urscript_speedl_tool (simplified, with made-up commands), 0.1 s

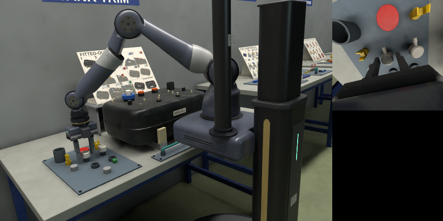R -351 411 950, 0 100 0, 74 0 67, 47. Base. Camera 447, -2 26 96, 100 7 0

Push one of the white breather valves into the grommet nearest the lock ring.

speedl(in_tool([0.000, 0.000, 0.000, 0.00, 0.00, 0.00]), a=5)
rq_move(240)
set_base([0.000, 0.000, 0.00])
